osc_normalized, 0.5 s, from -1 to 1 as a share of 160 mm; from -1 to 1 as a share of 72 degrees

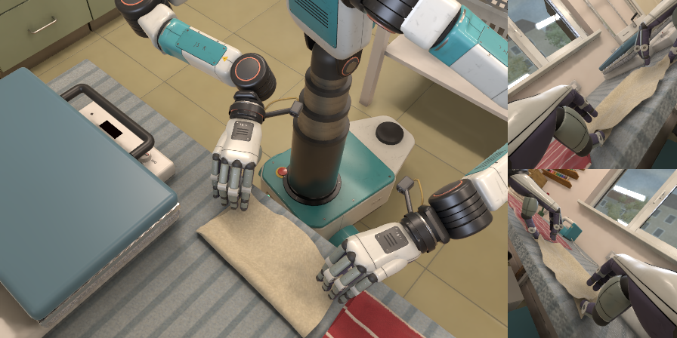R 453 271 27, 38 38 -84, 60 59 54, 28, tips 15 26 122, 22 69 123, 4 68 123, -13 68 120, -28 70 108. L 419 480 28, 53 -11 -84, -82 16 -55, 27, tips 15 -26 122, 21 -69 123, 4 -67 123, -13 -68 121, -28 -68 108. Camera 716 680 792, -33 -48 -81, -82 58 0

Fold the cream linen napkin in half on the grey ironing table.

[-0.140, -0.004, 0.021, 0.000, 0.000, 0.001, 0.34, 0.000, 0.006, -0.001, 0.000, 0.000, 0.000, 0.000, 0.000, 0.000, 0.002, 0.019, -0.005, 0.003, 0.008, 0.001, -0.132, -0.031, 0.023, 0.000, 0.000, 0.001, 0.34, -0.001, -0.010, -0.002, 0.000, 0.000, 0.000, 0.001, -0.010, -0.005, 0.004, -0.014, -0.004, 0.011, -0.010, 0.002]
